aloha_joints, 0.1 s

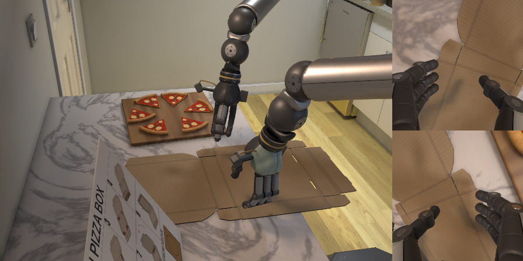R joints 93 34 -109 88 -54 3 -104, 631 -132 72, 20 27 -94, -33 -89 -32, 59, tips 0 -39 145, 23 37 147, 0 37 147, -23 38 146. L joints 97 31 -114 92 -52 -2 -100, 625 117 70, 24 -20 -95, 30 -92 27, 67, tips 0 45 145, 23 -40 147, 0 -40 147, -23 -40 146. Torso joints 782. Base. Camera 873 828 667, -15 -85 -51, -99 17 1
[1.689, 0.539, -1.985, 1.599, -0.915, -0.027, -1.739, 0.53, 0.000, 0.045, 0.145, 0.023, -0.040, 0.147, 0.000, -0.040, 0.147, -0.023, -0.040, 0.146, 1.631, 0.601, -1.895, 1.536, -0.941, 0.051, -1.813, 0.47, 0.000, -0.039, 0.145, 0.023, 0.037, 0.147, 0.000, 0.037, 0.147, -0.023, 0.038, 0.146, 0.782, 0.000, 0.000, 0.000]

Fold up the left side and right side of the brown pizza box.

[1.642, 0.663, -1.937, 1.620, -0.949, 0.180, -1.675, 0.49, 0.000, 0.044, 0.145, 0.023, -0.037, 0.147, 0.000, -0.037, 0.147, -0.023, -0.038, 0.146, 1.581, 0.690, -1.854, 1.558, -0.993, 0.235, -1.748, 0.48, 0.000, -0.040, 0.145, 0.023, 0.038, 0.147, 0.000, 0.038, 0.147, -0.023, 0.038, 0.146, 0.782, 0.000, 0.000, 0.000]
